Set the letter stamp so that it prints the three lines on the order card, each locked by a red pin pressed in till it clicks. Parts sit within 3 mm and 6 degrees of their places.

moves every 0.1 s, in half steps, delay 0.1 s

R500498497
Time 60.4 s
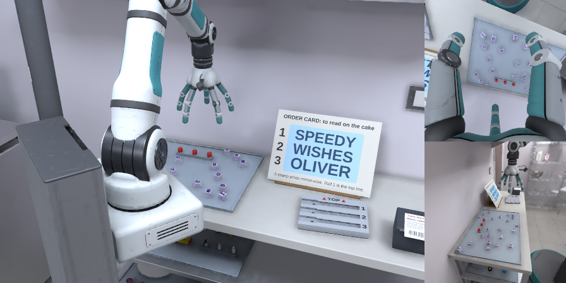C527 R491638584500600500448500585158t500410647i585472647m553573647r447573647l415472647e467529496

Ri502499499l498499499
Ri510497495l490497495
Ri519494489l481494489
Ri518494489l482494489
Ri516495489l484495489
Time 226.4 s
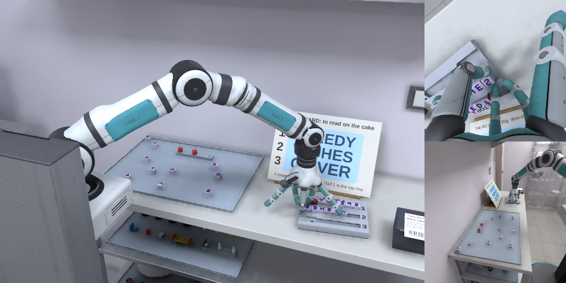C527 R567705545500600500523500597032t500476646i610464632m514520647r486519646l387463629e483591520

R470494483
R482496475
R495498478
R506498487
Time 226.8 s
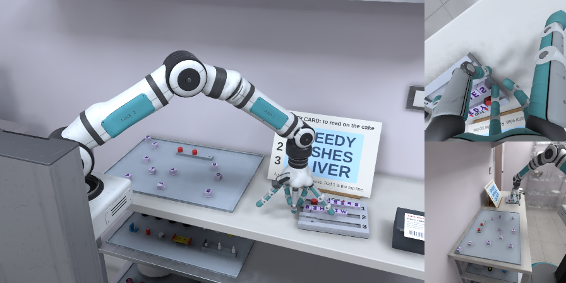C527 R561704543500600500523500597032t500476646i610464632m514520647r486519646l387463629e480586518

R516498490
R526498490
R532498490
R532498490
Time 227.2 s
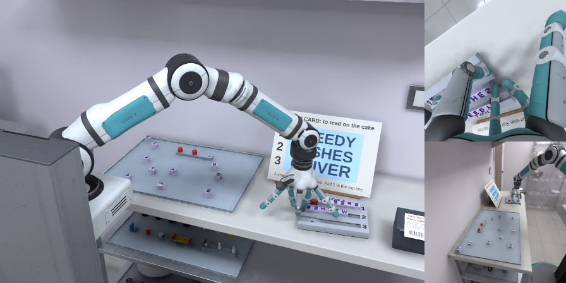C527 R565704540500600500523500597032t500476646i610464632m514520647r486519646l387463629e482588517

R530496488
R526496490
R518496494
R507498498
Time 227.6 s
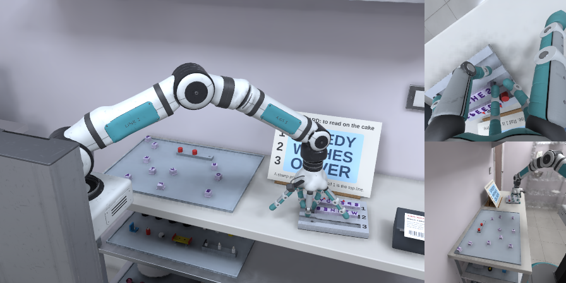C527 R572704538499600500523500597032t500476646i610464632m514520647r486519646l387463629e485594516

R501498498
hold
hold
hold
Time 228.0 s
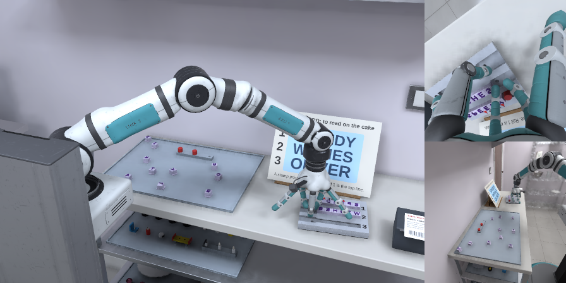C527 R574704538500600500523500597031t500476646i610464632m514520647r487519646l387463629e485595516

R497490500r498501501
R496482502
R487474510
R474472525500498497500
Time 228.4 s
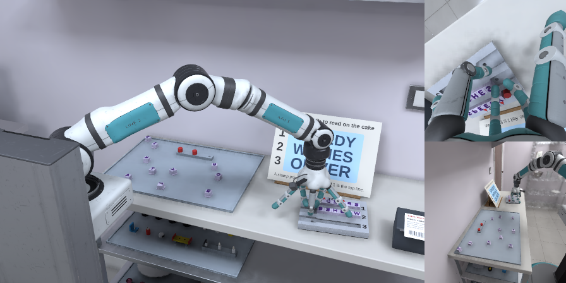C527 R573702538500600500523500597032t500476646i610464632m514520647r486520647l387463629e485594516

R451478551500496497500r500500499
R431490573500494497500
R417496590500494497500
R409496596500494497500
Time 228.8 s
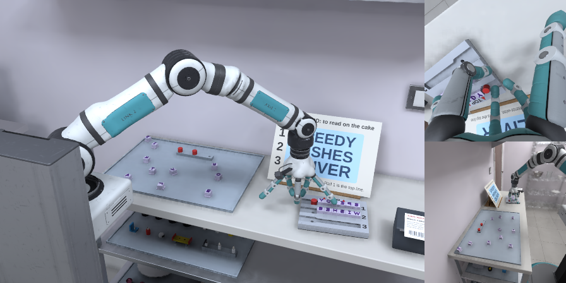C527 R560699554502600500520500598032t500476646i610464632m514520647r486520646l387463629e477583523

R408496598498492499500
R409498596498492499500
R409498596500494497500
R408498598500494497500
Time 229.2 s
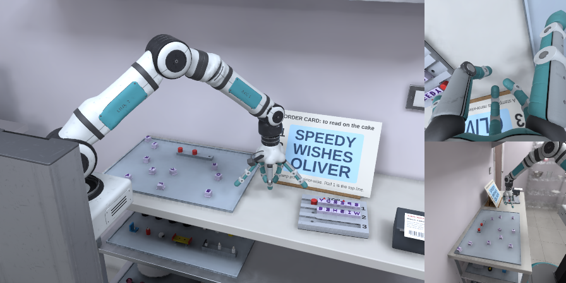C527 R543699572504600499515501599032t500476646i610464632m514520647r486520646l387463629e469578531

R410496599500494497500
R408498598500494497500
R408498598500494497500
R409498596498492499500
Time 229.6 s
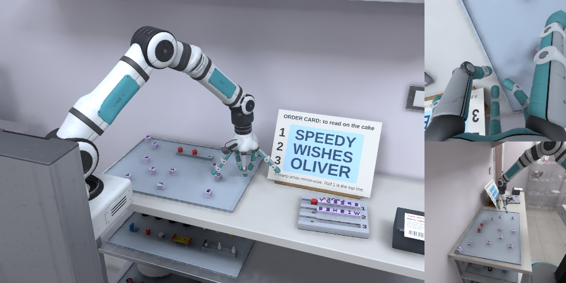C527 R523699594507600498511501599032t500476646i610464632m514520647r486520646l387463629e459574540

R409498596500492500500
R411498598501494498500
R412498596500494497500
R412498596500492497500
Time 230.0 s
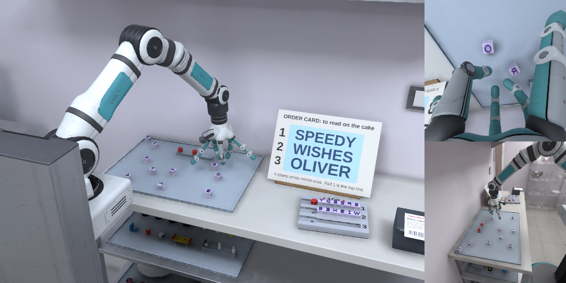C527 R504699615509600497506502600032t500476646i610464632m514520647r486520646l387463629e450575550

R417500590500492497500
R423498582500494497500
R435498571500494497500
R445498558498494499500
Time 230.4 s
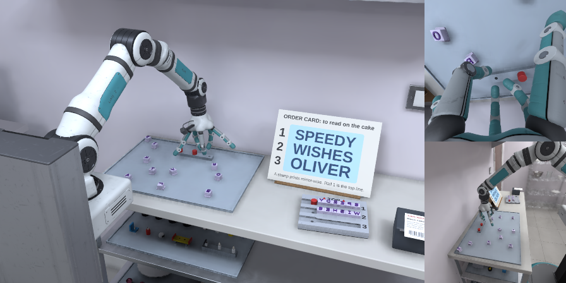C527 R486699635511599497501503600032t500476646i610464632m514520647r486520646l387463629e441579560

R458498543498494499500
R470500530501494498500
R483502517501494498500
R491504508
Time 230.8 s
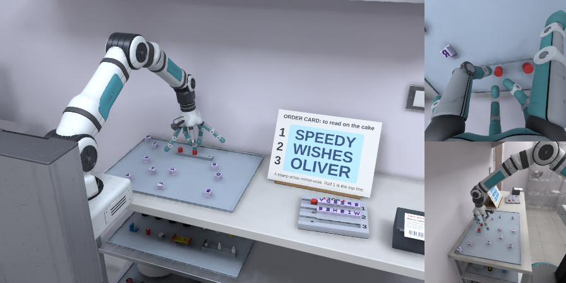C527 R478699644513599496496504600032t500476646i610464632m514520647r486520646l387463629e436584566

R497502503500498500500
hold
hold
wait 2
R501500496
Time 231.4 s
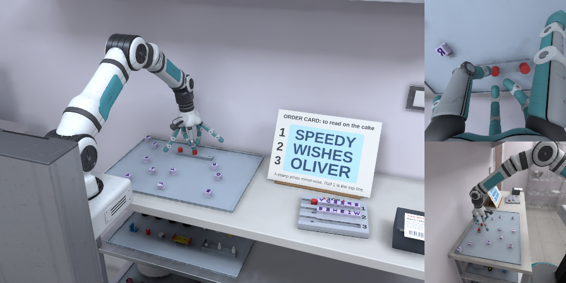C527 R477700645513599496495504600032t500476646i610464632m514520647r486520646l387463629e436584566

hold
R501498498
hold
hold
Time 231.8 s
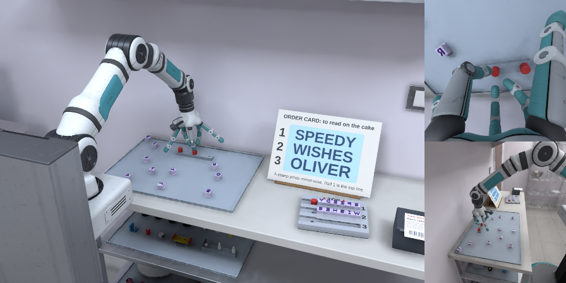C527 R477700645513599496495504600032t500476646i610464632m514520647r486520646l387463629e436584566

hold
hold
R501498496
R504498495
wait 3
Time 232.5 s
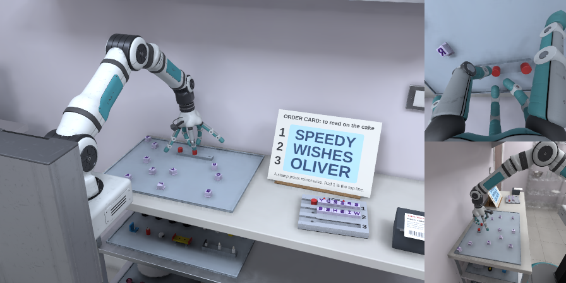C527 R478700644513599496495504600032t500476646i610464632m514520647r486520646l387463629e436584566

R501502496
R501508496
R503516497
R503522497t500501501m499498500
R503520497t500501500m499498499
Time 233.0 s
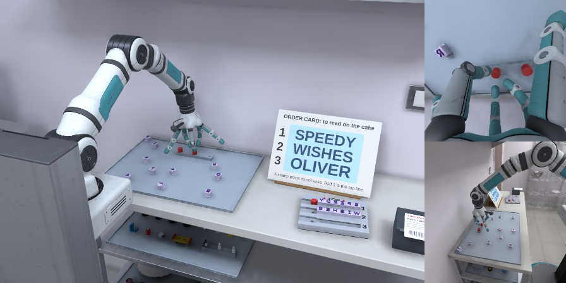C527 R478702644513599496495504600032t500476646i610464632m514520647r486520646l387463629e436585567

R501512496t500506497i501500499m496495497r503496498l503501503
R500502497t500503500i503499497m498498500r501499501l499500500
Rt500503501m498498501r503496501
Rt500502501m499498501r502498501l499500499
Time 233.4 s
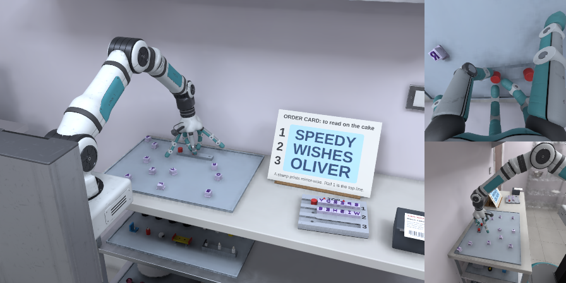C527 R478705644513599496495504600025t500481645i609465633m512516645r487518645l388463630e437587568

R501498498t500505500m497496500r503496500
Rr503496500
Rt500505498i502499498m497496498r503495498l499500499
Rt500511493i499500500m494492494r506492494l501500501
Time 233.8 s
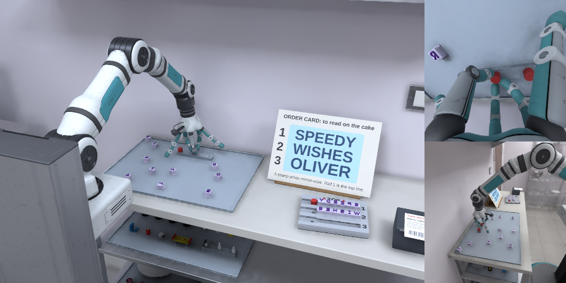C527 R478705644513599496495504600018t500484647i610464632m510514647r489515647l389464631e437587568

R501496498t500514490i496501503m492489492r507490492l505501504
R501488498t500508495i494502505m496494496r504495496l507502505
R504478495t500509495i496502503m495493495r504494496l507502505
R511462486t500510495i498501502m495492495r505494496l506502505
